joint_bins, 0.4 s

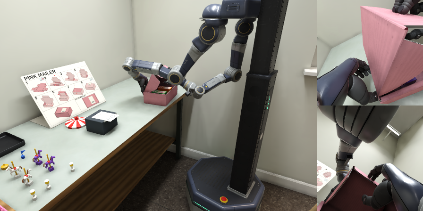R joints -23 8 -48 67 -124 -68 125, 424 137 945, 95 27 -17, 16 5 99, 49, tips 15 18 124, 23 82 124, 7 82 124, -10 40 66, -21 39 59. L joints 5 42 17 54 26 -101 -80, 541 201 848, -17 -5 -98, -35 94 1, 51, tips 15 -14 124, 21 -80 125, 4 -80 125, -12 -81 122, -27 -83 109. Torso joints 622. Base. Camera -376 1157 1324, 59 -70 -41, -77 -64 -2

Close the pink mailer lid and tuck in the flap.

129 101 131 163 161 158 91 150 128 125 128 128 130 129 128 130 129 128 128 128 128 128 128 128 128 128 127 128 128 128 136 128 128 128 128 128 128 128 128 128 128 128 128 128 128 128 128 128 128 128
